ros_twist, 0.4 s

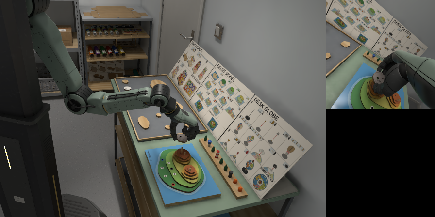R 157 -597 139, 1 1 -100, 45 -89 0, 40, tips 20 26 149, 31 85 150, 8 85 149, -13 51 68. Base. Camera -837 -657 904, 83 13 -54, 21 -97 8

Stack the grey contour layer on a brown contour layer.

twist: {linear: {x: -0.074, y: -0.041, z: -0.031}, angular: {x: 0.00, y: 0.01, z: -0.10}}
gripper: {position: 0.025}
thumb: {thumb_x: 0.000, thumb_y: 0.000, thumb_z: 0.000}
index: {index_x: 0.000, index_y: 0.000, index_z: 0.000}
middle: {middle_x: 0.000, middle_y: 0.000, middle_z: 0.000}
ring: {ring_x: 0.000, ring_y: 0.000, ring_z: 0.000}
cmd_vel: {linear: {x: 0.000, y: 0.000}, angular: {z: 0.000}}
